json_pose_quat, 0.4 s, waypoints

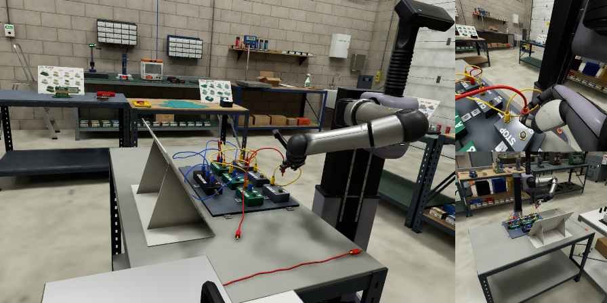R 81 -378 143, -56 -33 -76, -51 86 1, 3, tips 12 29 104, 13 50 105, 6 38 52, -8 36 47. Base. Camera 1104 -745 503, -95 15 -29, 13 99 8
{"arm": {"position": [0.081, -0.378, 0.143], "rotation": [0.335, 0.250, -0.904, 0.090], "gripper": 0.003, "thumb": [0.012, 0.029, 0.104], "index": [0.013, 0.050, 0.105], "middle": [0.006, 0.038, 0.052], "ring": [-0.008, 0.036, 0.047]}, "base": [0.000, 0.000, 0.000]}

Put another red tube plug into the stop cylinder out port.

{"arm": {"position": [0.082, -0.377, 0.115], "rotation": [0.348, 0.241, -0.902, 0.091], "gripper": 0.000, "thumb": [0.014, 0.041, 0.099], "index": [0.015, 0.039, 0.101]}}
